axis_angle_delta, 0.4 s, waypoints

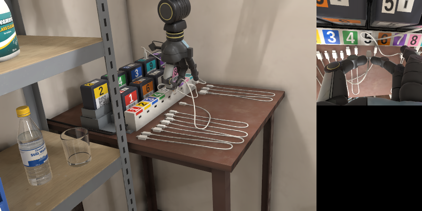R 661 -236 89, 9 -10 -99, -12 -99 9, 8, tips 0 -18 159, 30 94 176, 0 13 161, -30 100 175. Base. Camera 191 822 484, 43 -82 -37, -90 -43 -9

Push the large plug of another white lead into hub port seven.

position: -3.0 -4.1 -0.4; rotation: -0.25 -0.96 0.11 28.4; gripper: 0.0; thumb: 0.0 1.8 -1.2; index: 0.0 0.0 0.0; middle: 0.0 -2.7 -1.9; ring: 0.0 0.0 0.0
base: 0.0 0.0 0.0
